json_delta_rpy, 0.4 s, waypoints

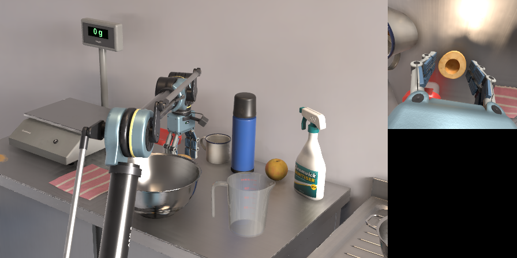R 990 332 42, 1 0 -100, -100 10 -1, 83. Camera -567 -856 907, 75 55 -36, 59 -81 1

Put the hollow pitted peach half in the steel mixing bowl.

{"arm": {"position": {"x": -1.3, "y": 0.1, "z": -11.3}, "rotation": {"roll": 0.0, "pitch": 0.0, "yaw": -0.1}, "grip": 0.64}}
